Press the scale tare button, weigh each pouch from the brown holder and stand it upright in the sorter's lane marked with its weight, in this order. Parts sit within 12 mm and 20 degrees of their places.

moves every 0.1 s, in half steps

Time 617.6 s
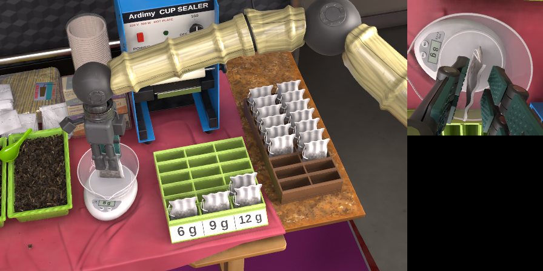C548 R443792497500600500508500600026e559713512

hold
hold
hold
hold
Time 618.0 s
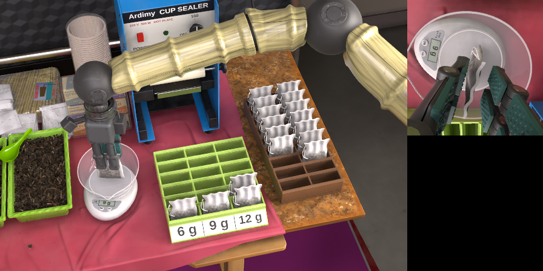C548 R444792497500600500508500600026e559713512

hold
hold
hold
hold
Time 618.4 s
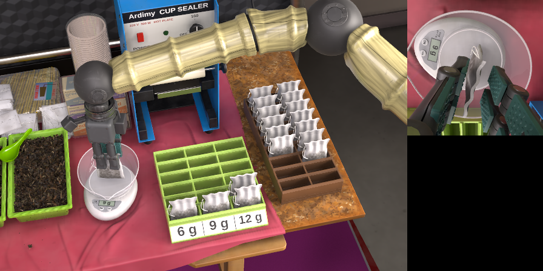C548 R444792497500600500508500600026e558713511

hold
R496504500
R496504500
R495504498
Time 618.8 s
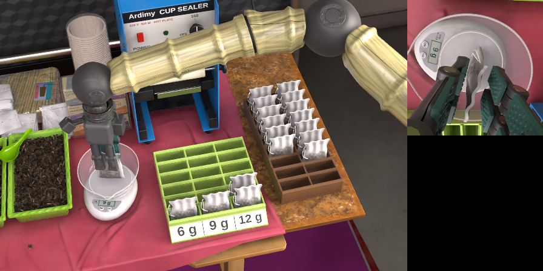C548 R443792497500600500508500600026e558713511

R495504498
hold
hold
R497504499500500500480
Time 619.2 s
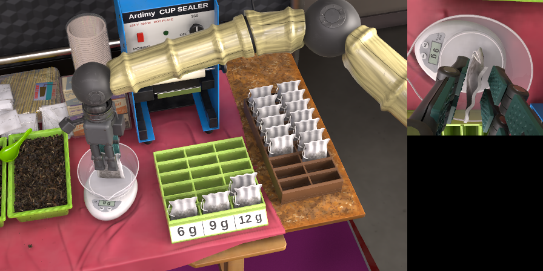C548 R443792497500600500508500600026e557713510

hold
hold
hold
R496504500
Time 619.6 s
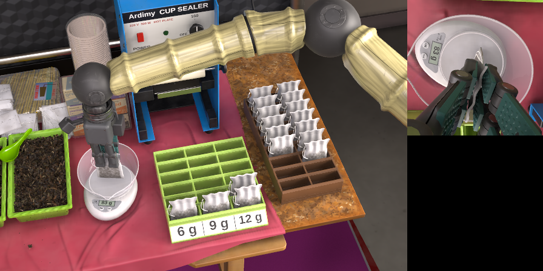C548 R443792497500600500508500600008e557713510

R496486502
R498464501
R507442496500498500497
R522432491499496498500
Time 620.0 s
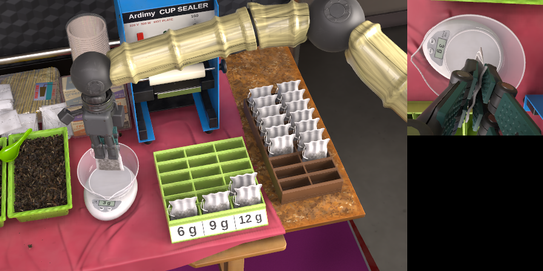C548 R444783496500600500507500600007e559710510

R547440487499492498500
R572458483500490500500
R592480478500488500500
R605494476499486498500
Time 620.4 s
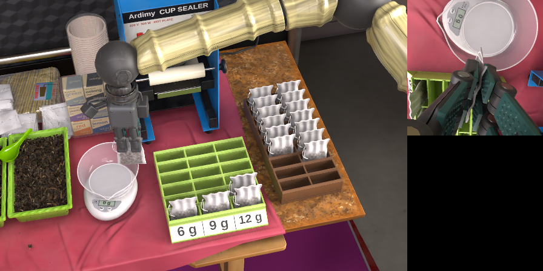C548 R460775492499600500499500600006e572701517

R610502473499484498500e603482558
R608504474499484498500e601488554
R605506473499484498500e600490548
R601508469500484496500e599494544
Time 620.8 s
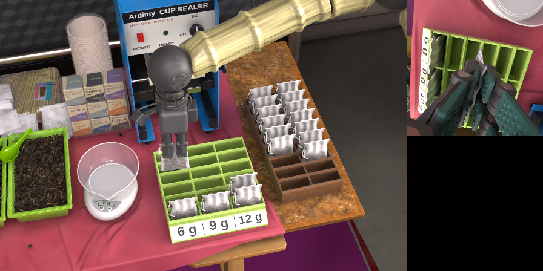C548 R485774487499600500488500599006e590698526

R587508469500486496500e593496538
R579506475499488498500
R562506484499490498500
R539506489
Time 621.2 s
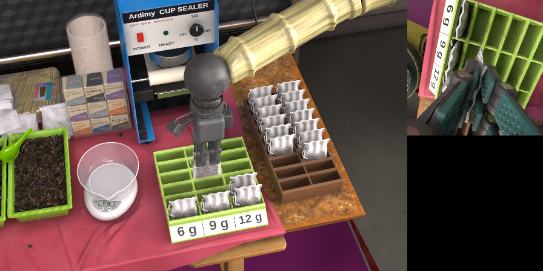C548 R500775482499600500479500598006e603697531

R514506493
R503504496499498498500
hold
hold
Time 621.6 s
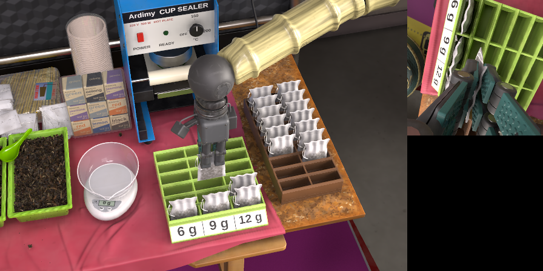C548 R502775482499600500479500598006e605697532

hold
hold
R498502501
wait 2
R500518500
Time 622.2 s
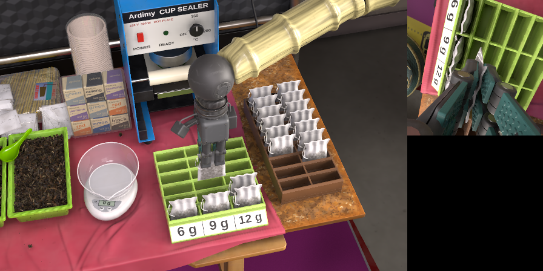C548 R502775482500600500479500598006e605697532

R500538500
R498556501
R496566502
R498566501
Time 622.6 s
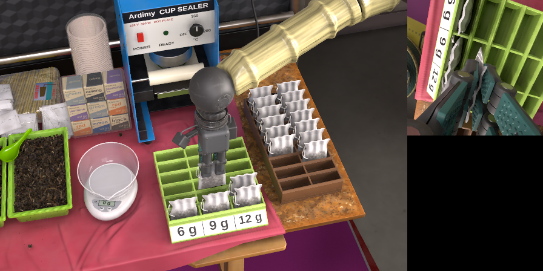C548 R502785482500600500479500598006e603701533

R497558499
R497552499
R497548499
R498540501
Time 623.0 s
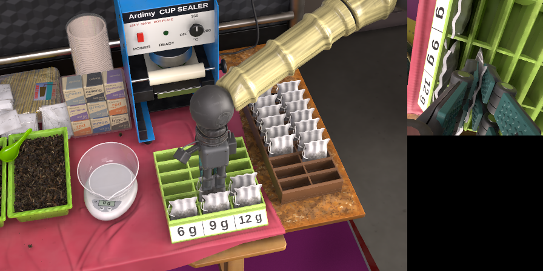C548 R502796482500600500479500598006e601705534

R498528501
R497514499
R497506499
hold
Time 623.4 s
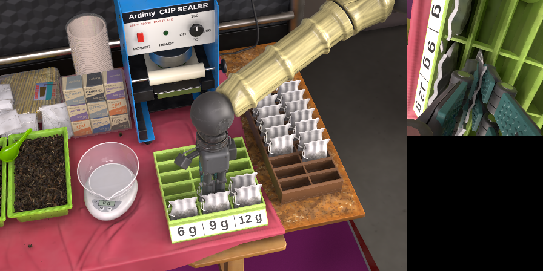C548 R502799482500600500479500598006e600706534

hold
R496502500502500499514
hold
hold
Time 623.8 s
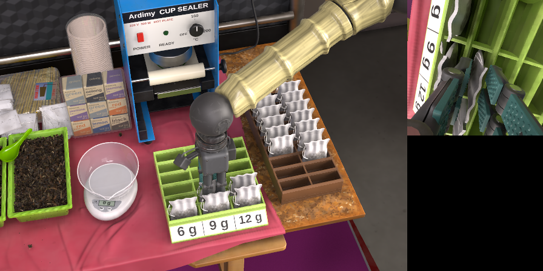C548 R502799482500600500478500598020e600706534

R498504501
R498492501
R498470501e540494513
R503452501
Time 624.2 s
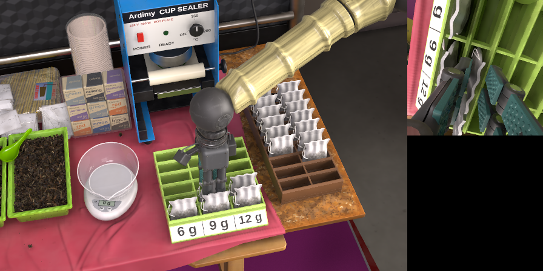C548 R502794482500600500479500598020e601705534

R508448503
R525456510
R548470525
R574486536
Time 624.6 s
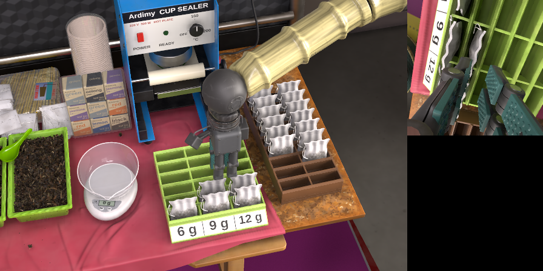C548 R510786486500600500479499598020e609702536

R589496542499498498500
R594504544499498498500
R596504548
R598504547499498498500
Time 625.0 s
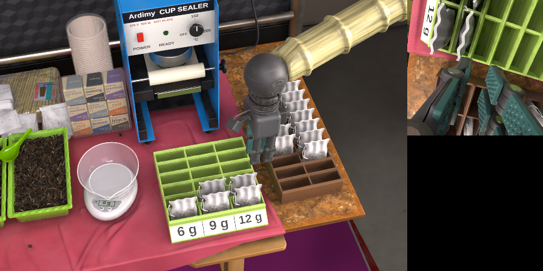C548 R531785495499600500477500597020e633706542

R598504547e650562522
R598504547
R598504547
R589508542501498497500
